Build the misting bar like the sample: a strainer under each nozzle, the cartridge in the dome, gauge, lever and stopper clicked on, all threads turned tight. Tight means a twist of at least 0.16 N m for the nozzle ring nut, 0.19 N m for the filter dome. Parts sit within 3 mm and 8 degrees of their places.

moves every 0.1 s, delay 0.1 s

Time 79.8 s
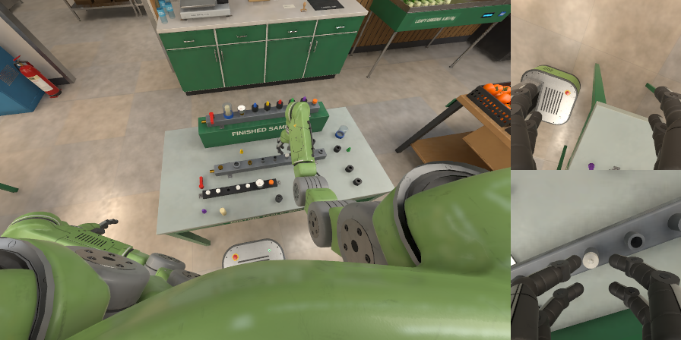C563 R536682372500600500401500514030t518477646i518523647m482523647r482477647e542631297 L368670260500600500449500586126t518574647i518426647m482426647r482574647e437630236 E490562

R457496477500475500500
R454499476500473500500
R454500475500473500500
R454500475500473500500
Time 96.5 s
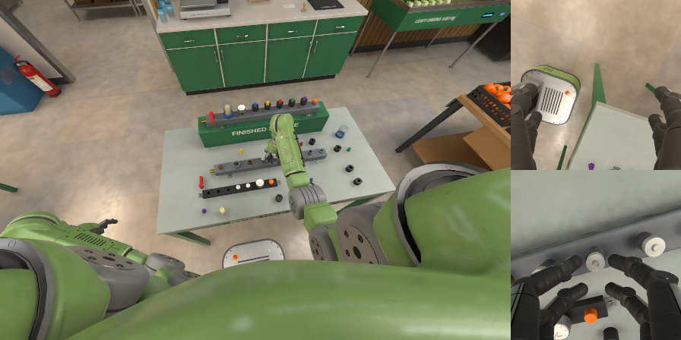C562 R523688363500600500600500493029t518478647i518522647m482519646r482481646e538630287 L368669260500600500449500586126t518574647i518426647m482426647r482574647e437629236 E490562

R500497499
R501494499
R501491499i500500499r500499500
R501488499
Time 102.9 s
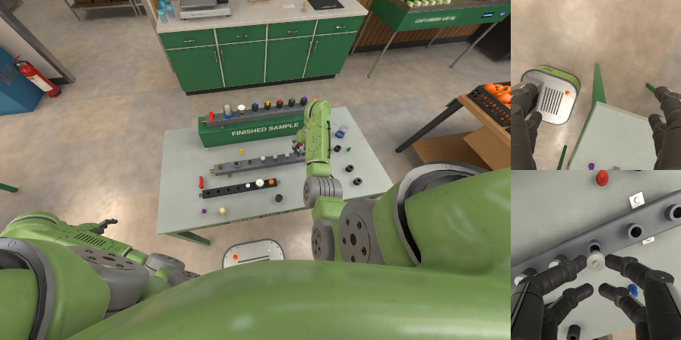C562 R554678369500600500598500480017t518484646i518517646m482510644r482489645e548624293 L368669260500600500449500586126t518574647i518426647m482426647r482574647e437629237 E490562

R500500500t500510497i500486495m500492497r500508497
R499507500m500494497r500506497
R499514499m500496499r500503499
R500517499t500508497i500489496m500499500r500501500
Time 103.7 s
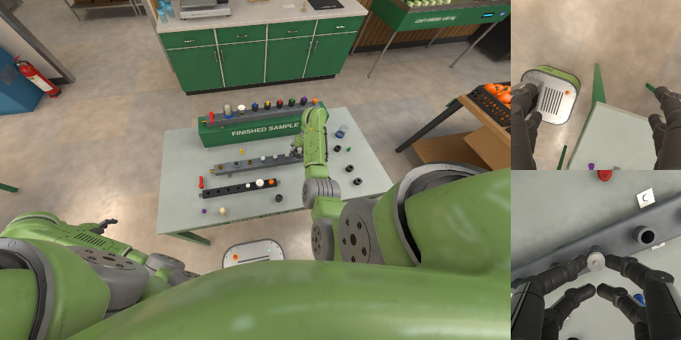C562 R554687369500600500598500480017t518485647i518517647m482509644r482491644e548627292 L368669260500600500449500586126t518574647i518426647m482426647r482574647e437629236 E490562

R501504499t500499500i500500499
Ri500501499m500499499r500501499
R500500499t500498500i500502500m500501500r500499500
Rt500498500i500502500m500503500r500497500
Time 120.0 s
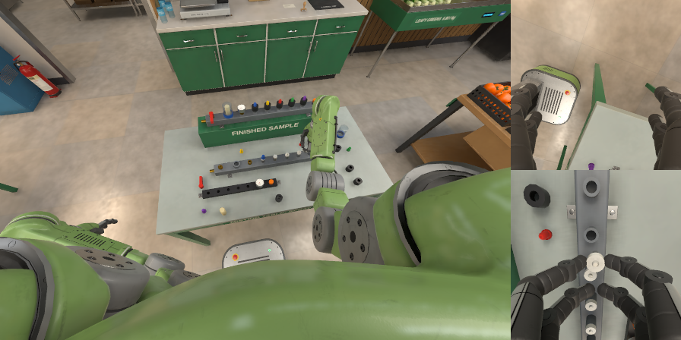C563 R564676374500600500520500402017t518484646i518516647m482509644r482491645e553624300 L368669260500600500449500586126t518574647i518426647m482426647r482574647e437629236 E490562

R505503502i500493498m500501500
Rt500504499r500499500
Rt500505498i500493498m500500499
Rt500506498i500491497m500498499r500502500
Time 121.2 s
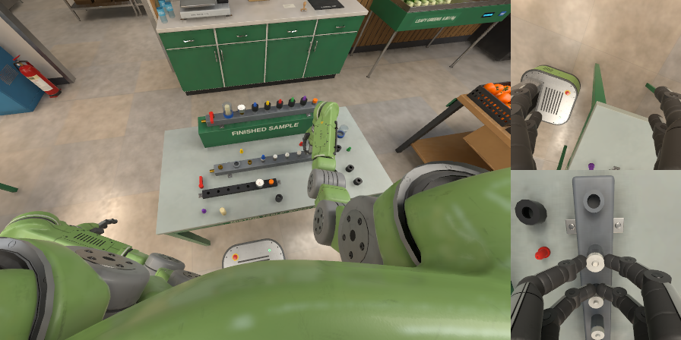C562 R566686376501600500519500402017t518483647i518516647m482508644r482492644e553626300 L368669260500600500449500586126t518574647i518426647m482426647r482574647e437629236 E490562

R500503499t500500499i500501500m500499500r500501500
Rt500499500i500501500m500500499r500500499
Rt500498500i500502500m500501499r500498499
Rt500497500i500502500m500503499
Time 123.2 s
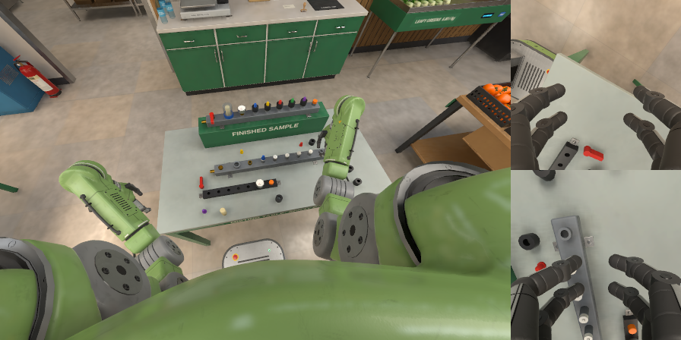C562 R581669363500600500505500400029t518477647i518522646m482522647r482478647e558626292 L382670298500600500435500576074t518549647i518459647m482459647r482541647e434630246 E490562

R537498465499508500500e509503482 L535500526500495499500t500492500i500512500m500512500r500488500
R537499465499508500500e509500483 L537500521500494499500t500490500i500506500m500506500r500494500
R537500465499508499500 L540501514501494500500t500488500i500506500m500506500r500494500
R538500465499509499500 L543499509501495500500t500488500i500504500m500504500r500496500
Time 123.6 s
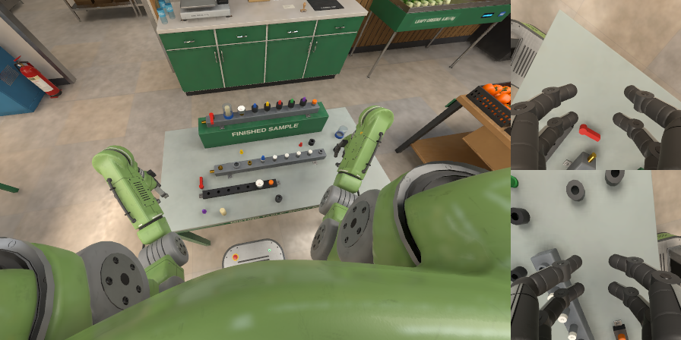C563 R599669346500600500491500400029t518477647i518522646m482522647r482478647e563628281 L399671311499600499428500569048t518536647i518472647m482472647r482528647e439632248 E490562

R538499465500508500500 L544499506500495499500t500496499i500508498m500508498r500492498
R537499465500508500500 L544499506501495499500t500484495i500526491m500526491r500474491
R535500467499508499500 L544500502501494499500t500498500i500502500m500502500r500498500
R532500470499508499500 L544500496500494499500t500488497i500512496m500512496r500488496
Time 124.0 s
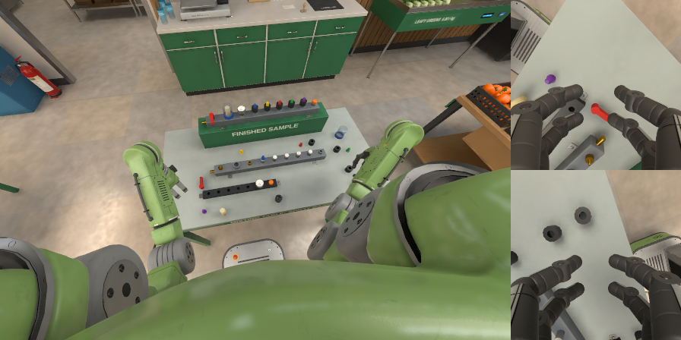C562 R614668334500600500480500402029t518477647i518522646m482522647r482478647e566628277 L416671314499600500423499564028t518526646i518482645m482482645r482518645e442633246 E490562

R526501475500506500500 L546500499500495499500t500504502i500487504m500487504r500513504
R518503482500503500500 L547500508500495499500
R509504489 L548500513500495499500
R503502496 L550500513500495499500
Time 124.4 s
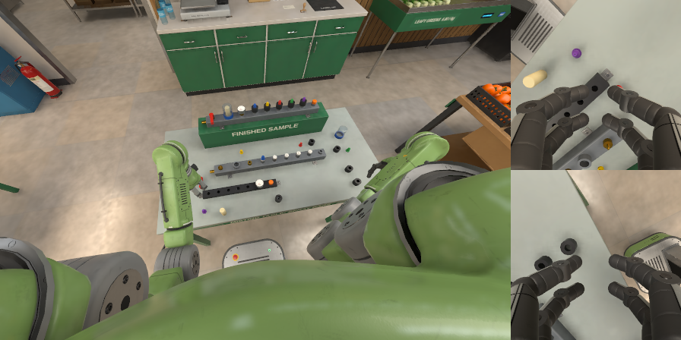C562 R626670323500600500472500404029t518477647i518522646m482522647r482478647e570628275 L437671316499600500418499557024t518522646i518481645m482481645r482519645e446635244 E490562

L552500510500494499500
L552499507500494499500
L553499504500495499500
R499498498 L553499501500495499500
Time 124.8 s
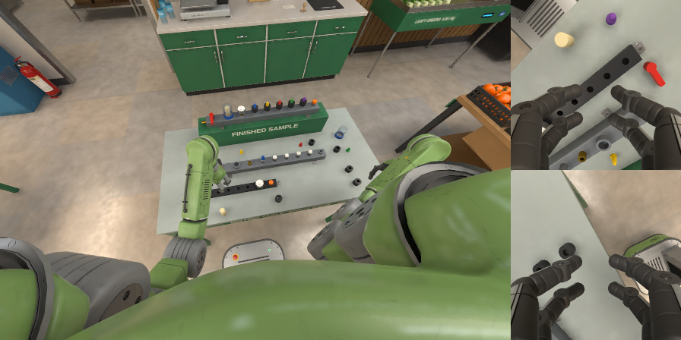C563 R627670322500600500472500404029t518477647i518522646m482522647r482478647e570628274 L460671320499600500413499550031t518524646i518477646m482477646r482523646e450636249 E490562

L553499499500495499500
L553500497501495499500
L553502495501494498500
L553503494500494498500
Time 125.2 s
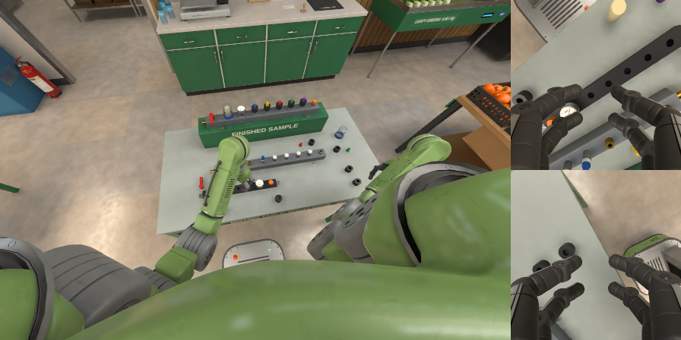C562 R627670322500600500472500404029t518477647i518522646m482522647r482478647e570628274 L483671321498600500410499543031t518524646i518477646m482477646r482523646e456636255 E490562

L552505493500495499500
L551508491500495499500
L550514491500495499500
L547519491500495499500
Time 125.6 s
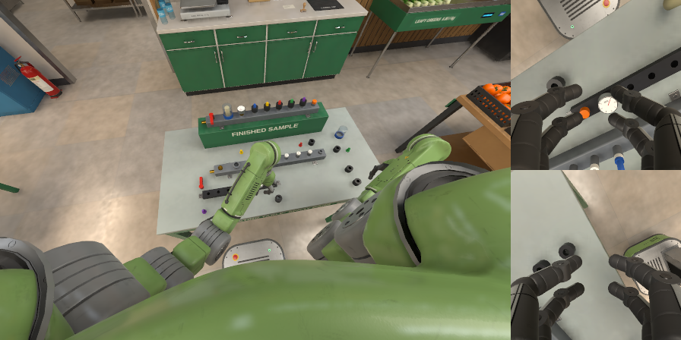C563 R627670322500600500472500404029t518477647i518522646m482522647r482478647e570628274 L509675317499600500406499534031t518524646i518477646m482477646r482523646e468638259 E490562

L538524492500495499500
L527528494501495499500
L515526497501496498500
L506520499500497498500
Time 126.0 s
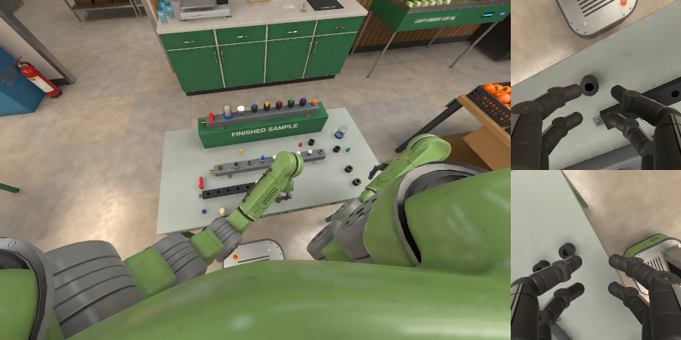C562 R626670322500600500472500404029t518477647i518522646m482522647r482478647e569628274 L524685315498600500404498527032t518524646i518477647m482477646r482523647e472637260 E490562

L501512499
hold
hold
hold
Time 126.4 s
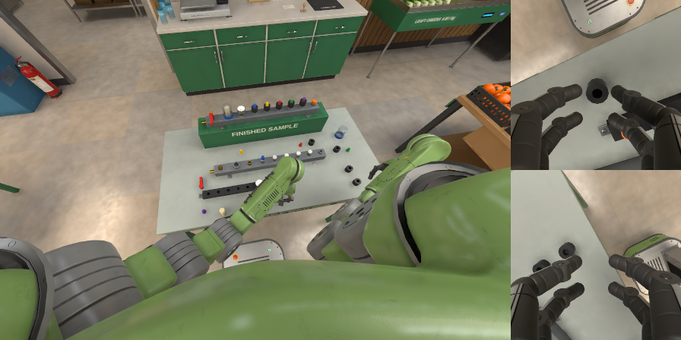C562 R626670322500600500472500404029t518477647i518522646m482522647r482478647e570628274 L526691315500600499403500525032t518524646i518477647m482477646r482523647e473638260 E490562

hold
hold
R498499499 L498499499
hold
hold
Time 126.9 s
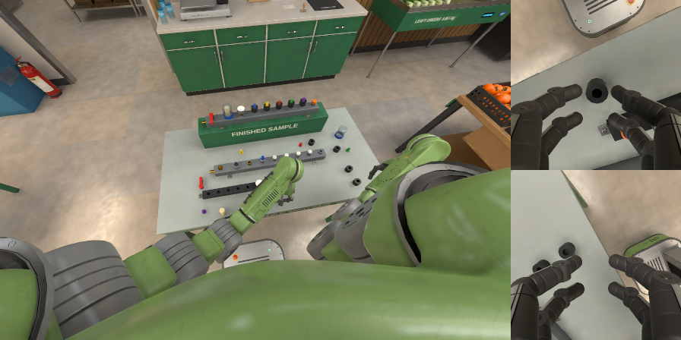C562 R626670322500600500472500404029t518477647i518522646m482522647r482478647e570628274 L526691315500600500403500525032t518524646i518477647m482477647r482523647e472638260 E490562

hold
Re501504501 L498508500501500500500e500508500
L498517500
L498518499
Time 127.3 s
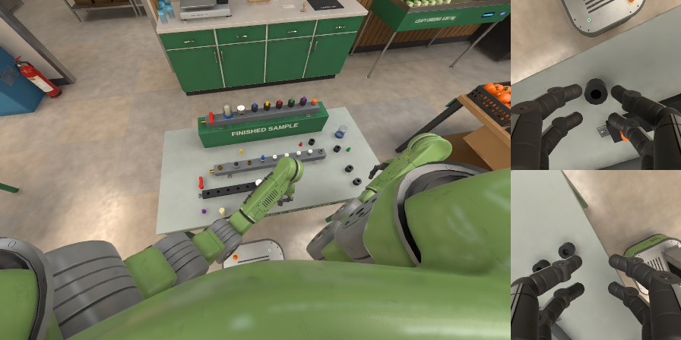C562 R626668322500600500472500404029t518477647i518522646m482522647r482478647e570627274 L525692315500600500403500525032t518524646i518477647m482477646r482523647e472638259 E490562

L500515500
L499514499
L499510498t500498500i500503500m500503500r500497500
L499506499t500495500i500505500m500505500r500495500
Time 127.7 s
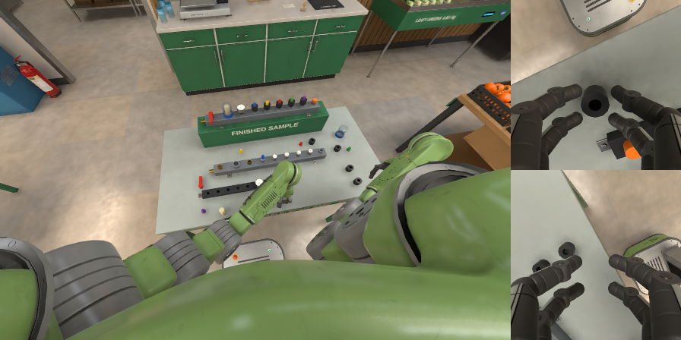C562 R626668322500600500472500404029t518477647i518522646m482522647r482478647e570627274 L525698315499600500403500525032t518524646i518477647m482477647r482523647e472638259 E490562

L500504499
Lt500496500i500505500m500505500r500495500
Lt500496500i500505500m500505500r500495500
L499499499t500498500i500501500m500501500r500499500
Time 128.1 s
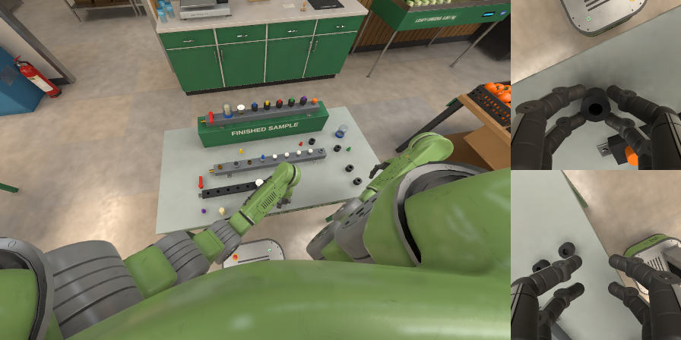C562 R626668322500600500472500404029t518477647i518522646m482522647r482478647e570627274 L525700315500600500403500525019t518518646i518483647m482483647r482517647e472639259 E490562

Lt500496499i500505498m500505498r500495498
Lt500493498i500511496m500511496r500489496
Lt500489495i500517493m500517493r500483493
L499498499t500492497i500512495m500513495r500487495
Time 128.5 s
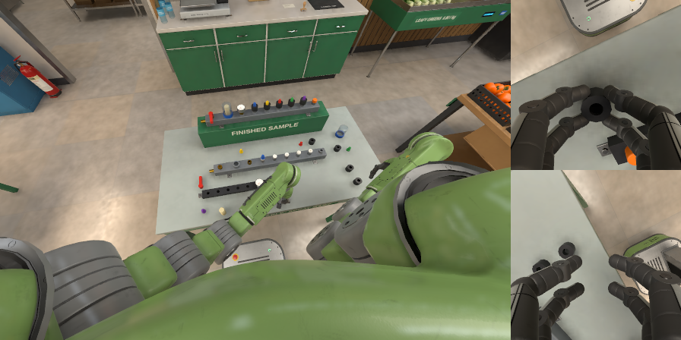C562 R626668322500600500472500404029t518477647i518522646m482522647r482478647e570627274 L525700315500600500403500525012t518514646i518487645m482487645r482514645e472639259 E490562

L499492499i500511496r500487495
L499485499500499500500m500511496
L499474500500493500500
L498464502500485500500
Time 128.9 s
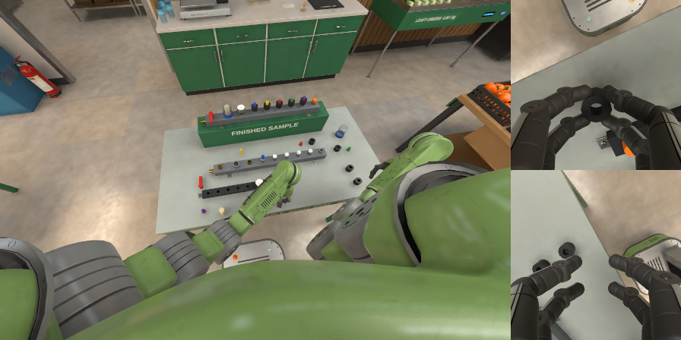C562 R626668322500600500472500404029t518477647i518522646m482522647r482478647e570627274 L525695315500600500403500523011t519514645i518487645m482487645r482514645e472639259 E490562

L496457507500477500500
L494455513500471500500t500492497i500513495m500513495r500486495
L491457523500469500500
L488463531499469501500
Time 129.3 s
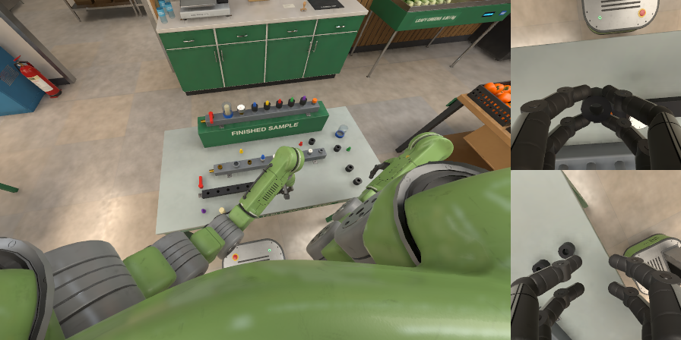C562 R626668322500600500472500404029t518477647i518522646m482522647r482478647e570627274 L523677320500600501401501487011t519514645i518487645m482487645r482514646e473636262 E490562

L485473537499469501500r500485494
L483483542500469500500
L481491545501469500500
L481496544501469500500
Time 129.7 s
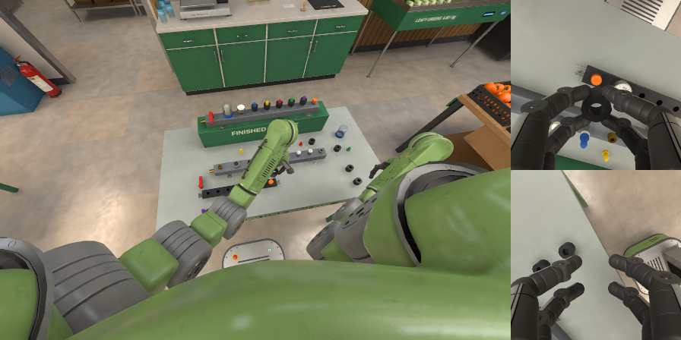C563 R626668322500600500472500404029t518477647i518522646m482522647r482478647e570627274 L515667340500600500421500438011t519514645i518487645m482487645r482514646e476627278 E490562

L482498543500469500500
L482499542501469500500
L485499537501471500500
L488500529501474500500
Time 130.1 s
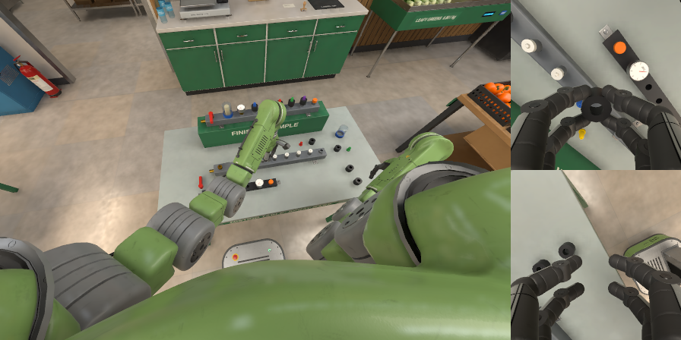C563 R626668322500600500472500404029t518477647i518522646m482522647r482478647e570627274 L509667356499600499453499412011t519514645i518487645m482487645r482514646e475620287 E490562

L492502518501482500500
L495504509501490500500
L498503503
L499500500
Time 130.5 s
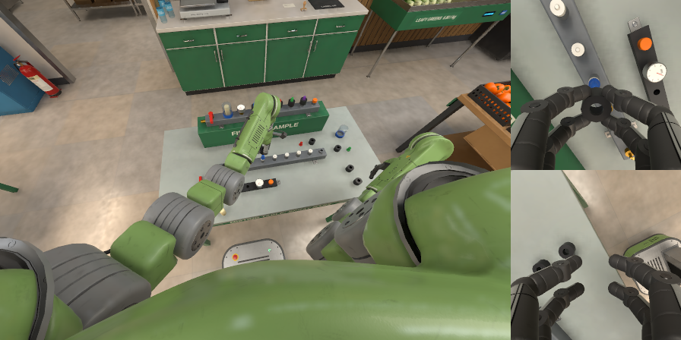C563 R626668322500600500472500404029t518477647i518522646m482522647r482478647e570627273 L506668364499600499475499403011t519514645i518487645m482487645r482514646e475614294 E490562

L499499498501500499500
L499499498
hold
L499501499
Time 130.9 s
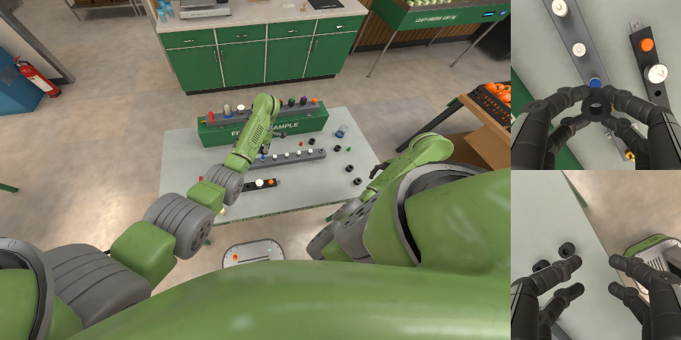C563 R626668322500600500472500404029t518477647i518522646m482522647r482478647e570627274 L506668364500600500475500403011t519514645i518487645m482487645r482514646e474614294 E490562

L499509499
L499518499
L499523499501500500500
L499523498
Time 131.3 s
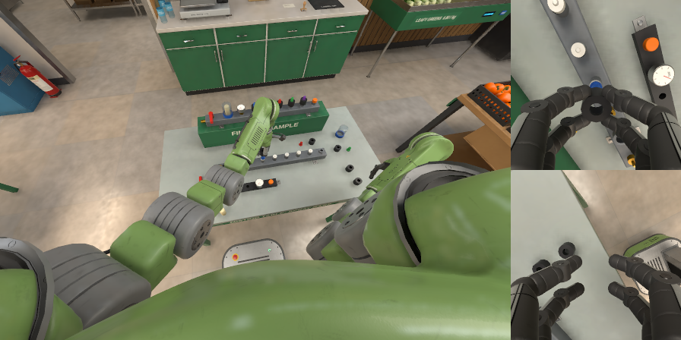C563 R626668322500600500472500404029t518477647i518522646m482522647r482478647e570627274 L506675364500600500475500403011t519514645i518487645m482487645r482514646e474614294 E490562

L499520498
L499516498
L499513498
L499510499
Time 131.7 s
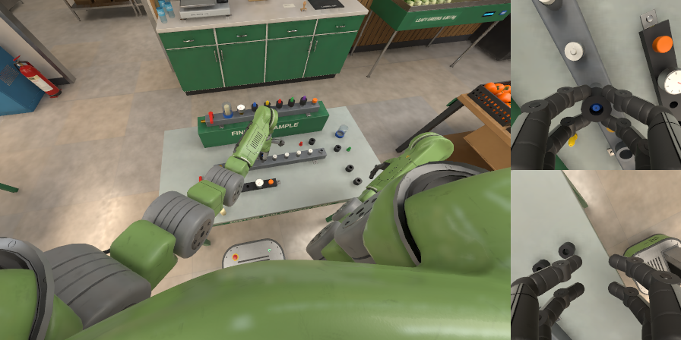C563 R626668322500600500472500404029t518477647i518522646m482522647r482478647e570627274 L506683364500600500475500403011t519514645i518487645m482487645r482514646e474615293 E490562

L499506499
L499503499
L499501499
hold
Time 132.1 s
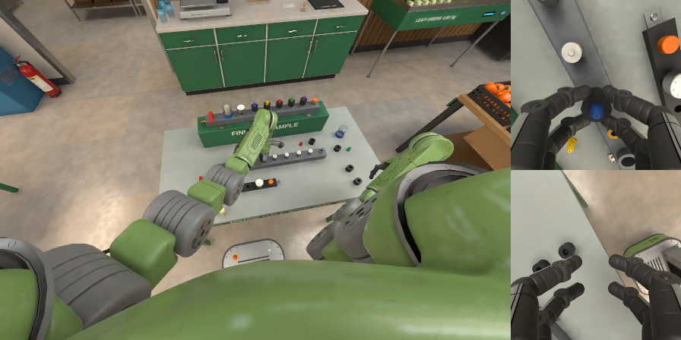C563 R626668322500600500472500404029t518477647i518522646m482522647r482478647e570627274 L506685364500600500475500403011t519514645i518487645m482488645r482513646e474614294 E490562

R499499499
hold
L499500499500504500500
L499500499500524500500
L499500499500546500500
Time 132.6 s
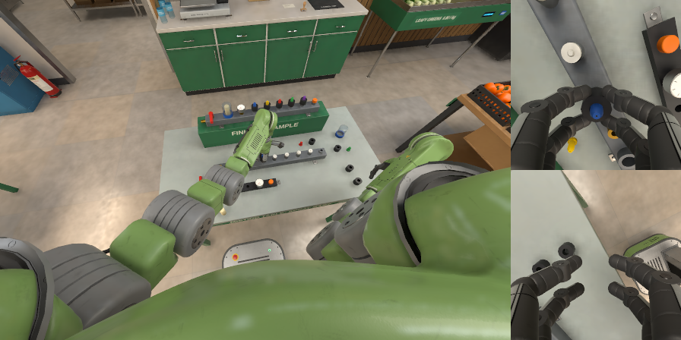C562 R626668322500600500472500404029t518477647i518522646m482522647r482478647e570627274 L506685364500600500468500405011t519514645i518487645m482488645r482513646e474614294 E490562

L499500499500555500500
L499500499500557500500
L499500498500558500500t499493497i501512495m501511495r501486494
L499500498500558500500
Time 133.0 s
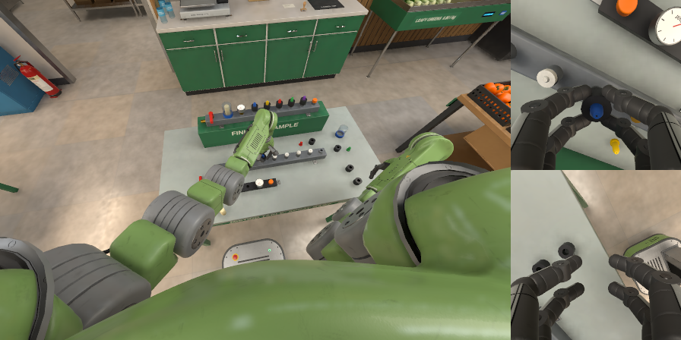C562 R626668322500600500472500404029t518477647i518522646m482522647r482478647e570627274 L506685364500600500409500458011t519514645i518487645m482488645r482513646e474614294 E490562

L499500499500558500500
L499500499500557500500
L499500499500557500500t499492497i501514494m501513495r501485493
L499500499500557500500t499491497i501515494m501514495r501484493
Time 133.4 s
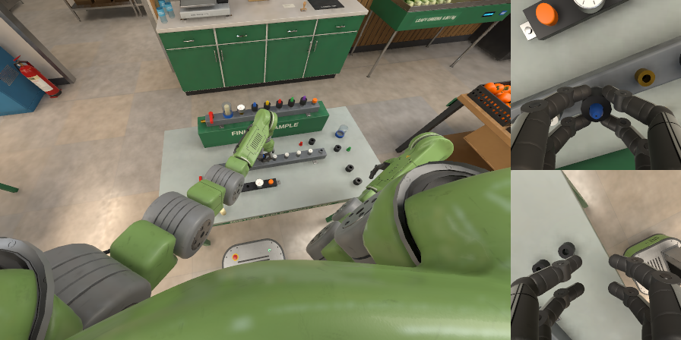C562 R626668322500600500472500404029t518477647i518522646m482522647r482478647e570627274 L506685364500600500405500532011t519514645i518487645m482487645r482513645e474614294 E490562

L499500499500557499500i501515494m501514495r501484493
L499500499500557499500i501515494m501514494r501484493
L499500498501557500500i501514494m501513494r501485493
L499500498501557500500t500493497i501513495m501512495r501487494
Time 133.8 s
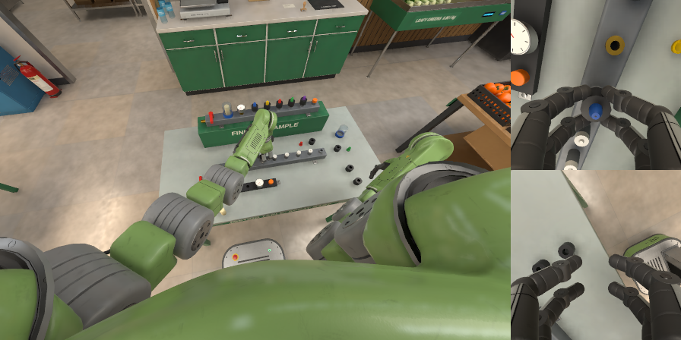C562 R626668322500600500472500404029t518477647i518522646m482522647r482478647e570627274 L506685364500600500473500596010t518513645i518487645m482487645r482513645e474614294 E490562

L499500499500557500500t500494498i501511496m501511496r501488495
L499500499500557500500i501511496m501510496r501488495
L499500499500556500500t499495498i501511496m501510496r501489495
L499500499500557500500i501510496m501510496r501489496
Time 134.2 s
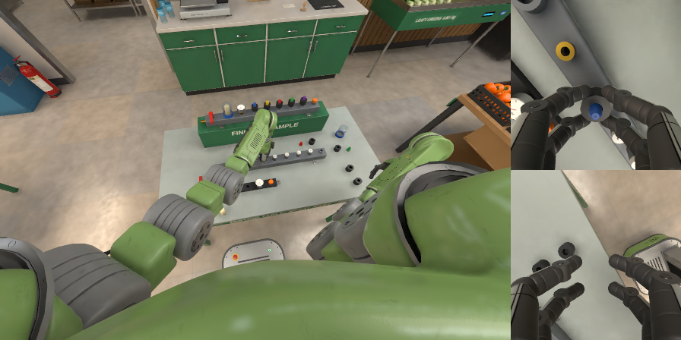C562 R626668322500600500472500404029t518477647i518522646m482522647r482478647e570627274 L506685364500600500546500589011t519513646i518487646m482487646r482513645e474614294 E490562

L499500499500557500500i501510496m501509496r501490496
L499500499500557500500t500495498i501510496m501509496r501490496
L499500499500557499500i501510496m501509496r501490496
L499500499500557499500i501511496m501510496r501489496e500502499
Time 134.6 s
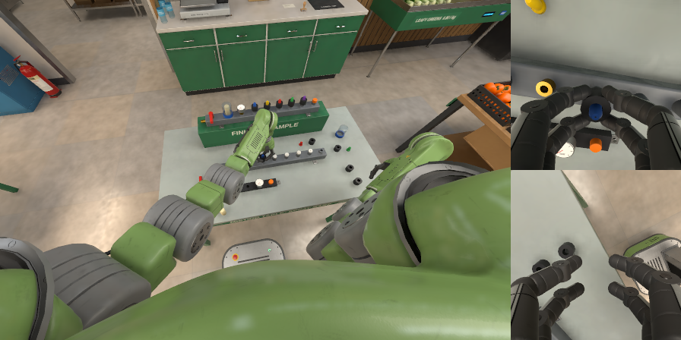C563 R626668322500600500472500404029t518477647i518522646m482522647r482478647e570627274 L506686364499600499597501523011t518514646i518487646m482487645r482513645e475613294 E490562

L499500499500557500500i501512495m501511496r501488495
L499500499500557500500t499494498i501512495m501511496r501488495
L499500499500557500500i501512495m501511496r501488495
L499500499500553500500t499495498i501509497m501508497r501490496
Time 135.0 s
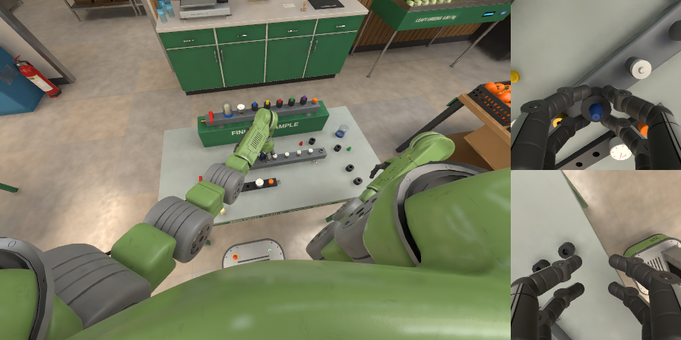C562 R626667322500600500472500404029t518477647i518522646m482522647r482478647e570627274 L506685364500600500574500432011t519514646i518487645m482487645r482513645e474613294 E490562

L499500499500534500500t500498499i500503499m500503499r500497499
L499500498500513500500t501500500i500499500m500499500r500501500
L499500498500503500500t500501500i500498500m500498500r500501500
Lt500502500i500498500m500498500r500501500
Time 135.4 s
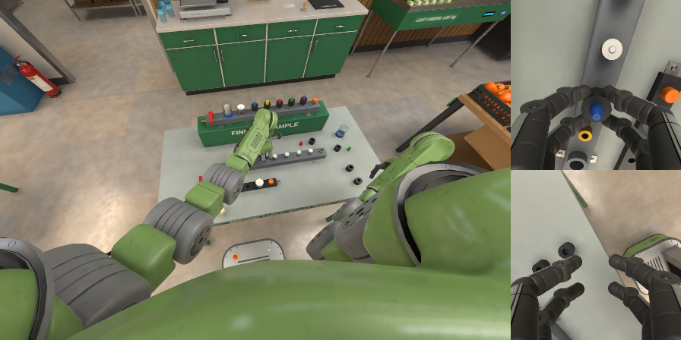C563 R626667322500600500472500404029t518477647i518522646m482522647r482478647e570627274 L506685364499600500540500408013t519514646i518486646m482486645r482515646e475613294 E490562

Lt500503500i500498500m500497500r500502500
Lt500504500i500496500m500496500r500504500
Lt500504500i500496500m500496500r500504500
Lt500502500
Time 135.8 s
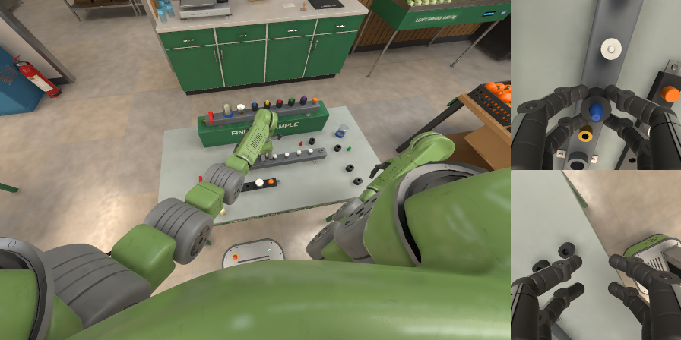C563 R626668322500600500472500404029t518477647i518522646m482522647r482478647e570627274 L506685364499600500540500408018t519517646i518483646m482484645r482517646e474613294 E490562

Lt500501500
L499498498t500501501i500498501m500498501r500502501
Lm500498501
Lt500501501m500498501
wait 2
L499499498500477500500t499501500
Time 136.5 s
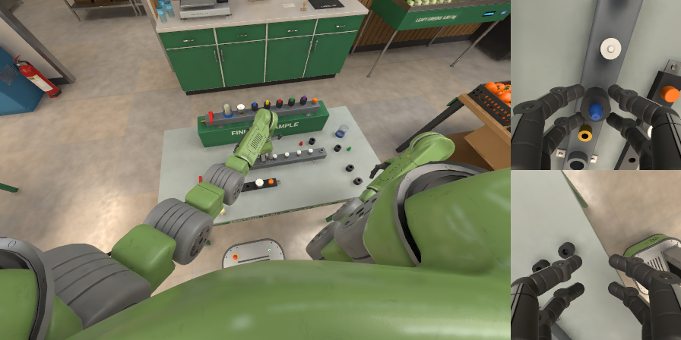C563 R626668322500600500472500404029t518477647i518522646m482522647r482478647e570627274 L506685364499600500540500408026t519521647i518479646m482479646r482521647e474613294 E490562

L499499498500455500500
L499499499500447500500i500499500
L499499499501446500500
L499499499501445500500
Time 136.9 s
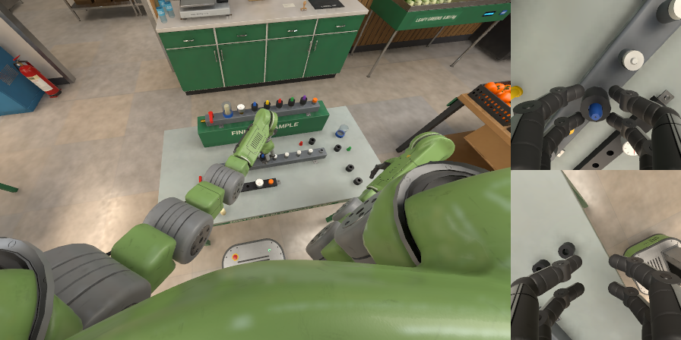C563 R626667322500600500472500404029t518477647i518522646m482522647r482478647e570627274 L506685364499600499587500450027t518522647i518479647m482479646r482521647e474613294 E490562

L500499498500445500500
L499499498500446500500
L499499498500446500500
L499499499500446500500
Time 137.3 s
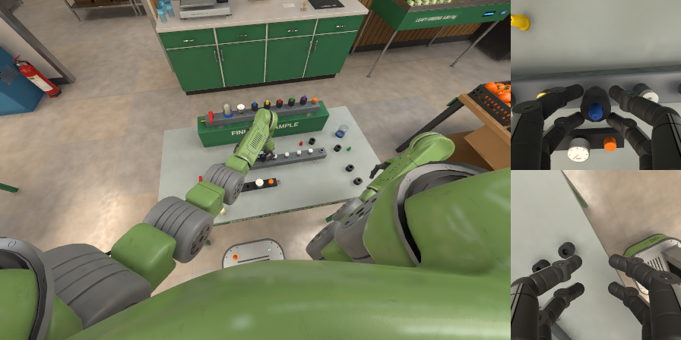C563 R626668322500600500472500404029t518477647i518522646m482522647r482478647e570627274 L506685364500600499598500520028t518522647i518478647m482479646r482521647e474613294 E490562

L499498499501446500500
L499499498500446500500
L499500498500446500500
L499499499500446500500
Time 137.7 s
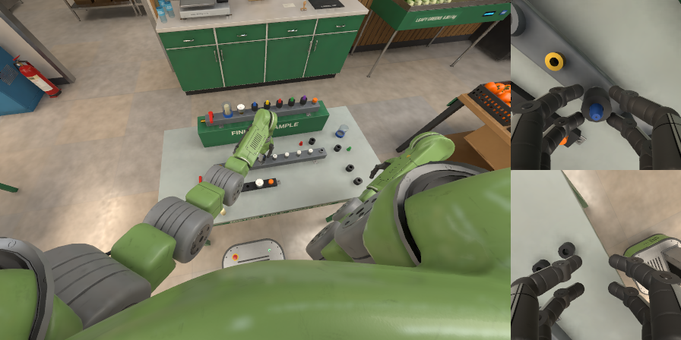C563 R626667322500600500472500404029t518477647i518522646m482522647r482478647e570627274 L506685364500600499543500590028t518522647i518478647m482479646r482521647e474614294 E490562

L499499498500446500500
L499498499500445500500
L499499499500445500500
L499499499500446500500
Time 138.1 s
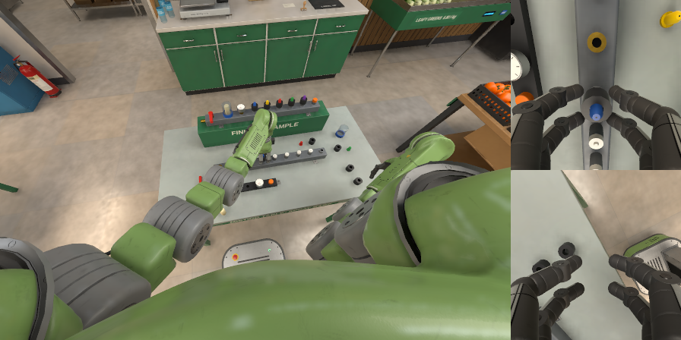C563 R626668322500600500472500404029t518477647i518522646m482522647r482478647e570627274 L506685364500600500463500593028t518522647i518478647m482479646r482521647e474614293 E490562

L499500498500446500500
L499499498500446500500
L499499498500446500500
L499499498500446500500
